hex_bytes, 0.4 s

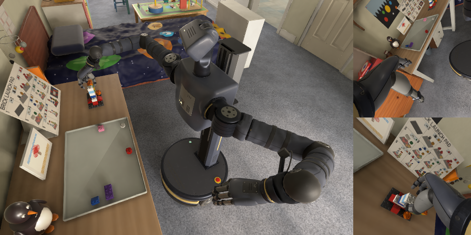R -532 756 941, 0 100 1, -91 1 -41, 31, tips 15 15 124, 15 78 125, 7 43 73, -10 41 62, -22 40 57. L 194 618 222, 0 100 0, 96 0 -27, 96, tips 15 12 123, 21 -106 124, 4 -106 125, -13 -107 122, -28 -104 102. Base. Camera 902, 1 74 67, 100 -2 0

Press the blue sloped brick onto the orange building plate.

A3C81A79A7E980A46CAF58008008008008008008008008008017EF804800800800800800800800800800000800800800800800800800800800800800800800800800800800800
